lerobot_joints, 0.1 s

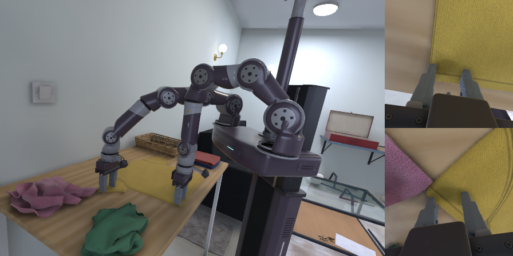R joints -8 81 6 51 0 41 43, 583 -120 19, 1 0 -100, -59 -81 -1, 40. L joints -43 46 40 95 -1 0 8, 287 -22 20, 0 0 -100, -59 -81 0, 40. Torso joints 782. Base. Camera 475 652 463, -27 -94 -19, -96 25 14
{"right_j1.pos": -7.5, "right_j2.pos": 81.1, "right_j3.pos": 6.2, "right_j4.pos": 50.9, "right_j5.pos": 0.1, "right_j6.pos": 41.0, "right_j7.pos": 43.4, "right_grip.pos": 42, "left_j1.pos": -43.0, "left_j2.pos": 45.6, "left_j3.pos": 39.7, "left_j4.pos": 94.8, "left_j5.pos": -1.2, "left_j6.pos": 0.0, "left_j7.pos": 8.3, "left_grip.pos": 43, "t1.pos": 782.3, "forward.pos": 0.0, "left.pos": 0.0, "turn_left.pos": 0.0}

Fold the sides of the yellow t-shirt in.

{"right_j1.pos": -7.4, "right_j2.pos": 81.4, "right_j3.pos": 6.1, "right_j4.pos": 50.6, "right_j5.pos": 0.1, "right_j6.pos": 41.2, "right_j7.pos": 43.3, "right_grip.pos": 42, "left_j1.pos": -43.1, "left_j2.pos": 45.5, "left_j3.pos": 39.8, "left_j4.pos": 94.7, "left_j5.pos": -1.2, "left_j6.pos": 0.0, "left_j7.pos": 8.3, "left_grip.pos": 43, "t1.pos": 782.4, "forward.pos": 0.0, "left.pos": 0.2, "turn_left.pos": 0.0}
